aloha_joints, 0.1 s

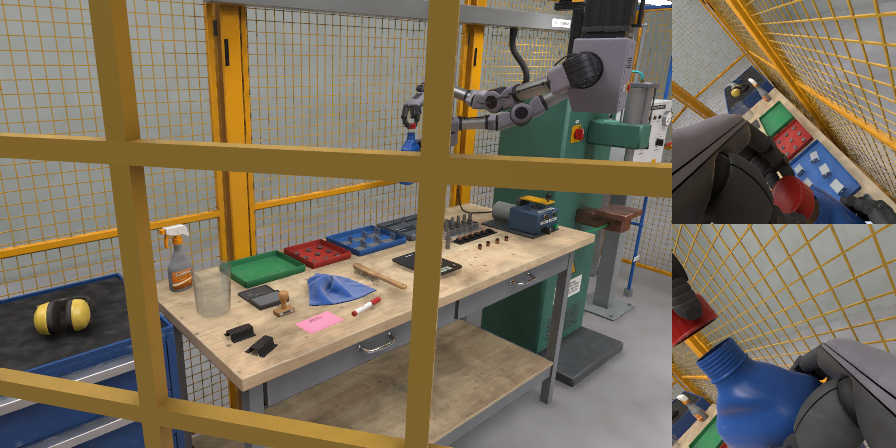R joints 49 -20 34 56 -37 1, 696 152 352, -3 93 -36, 100 3 0, 51, tips 15 13 124, 23 79 125, 5 79 125, -14 79 122, -34 77 109. L joints 64 -20 39 -46 -97 76, 696 161 480, 0 0 -100, -38 -92 0, 30, tips 15 -23 124, 22 -69 125, 5 -68 125, -12 -43 56, -28 -40 51. Torso joints 790. Base. Camera -307 2221 731, 54 -79 -30, -83 -56 1
[1.109, -0.343, 0.681, -0.798, -1.693, 1.327, 0.31, 0.015, -0.023, 0.124, 0.022, -0.069, 0.125, 0.005, -0.068, 0.125, -0.012, -0.043, 0.056, -0.028, -0.040, 0.051, 0.860, -0.345, 0.589, 0.979, -0.652, 0.014, 0.53, 0.015, 0.013, 0.124, 0.023, 0.079, 0.125, 0.005, 0.079, 0.125, -0.014, 0.079, 0.122, -0.034, 0.077, 0.109, 0.790, 0.000, 0.000, 0.000]

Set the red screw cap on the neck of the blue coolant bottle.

[1.170, -0.339, 0.517, -0.781, -1.700, 1.512, 0.16, 0.020, -0.065, 0.106, 0.020, -0.046, 0.117, 0.005, -0.048, 0.116, -0.012, -0.043, 0.056, -0.028, -0.040, 0.051, 0.866, -0.344, 0.584, 0.983, -0.652, 0.013, 0.38, 0.021, 0.060, 0.108, 0.021, 0.055, 0.120, 0.005, 0.066, 0.122, -0.014, 0.074, 0.121, -0.035, 0.073, 0.109, 0.790, 0.000, 0.000, 0.000]
